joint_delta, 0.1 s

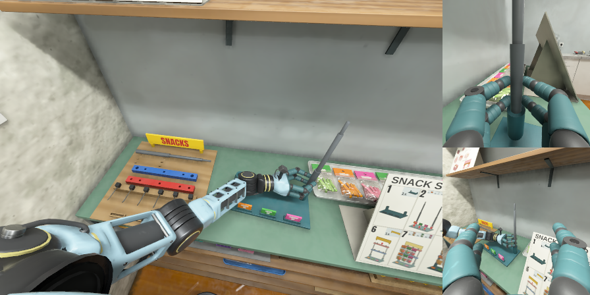R joints 54 138 -88 127 28 59 142, 330 -379 382, 74 67 -5, 67 -74 0, 112, tips 19 -66 131, 19 66 131, -19 66 131, -19 -66 131. L joints 34 -10 -27 35 117 -48 -27, 569 -147 110, 35 -94 0, -94 -35 2, 13, tips 18 15 130, 19 -14 130, -19 -14 130, -19 15 130. Torso joints 782. Base. Head 20 46. Camera 127 25 663, 65 24 -72, 34 -94 0

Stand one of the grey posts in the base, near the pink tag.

R500499501499500499501500t500500499i500500499r500500500 L501501499499499501502496t500501500i500498500m500498500r500501500 B500500500
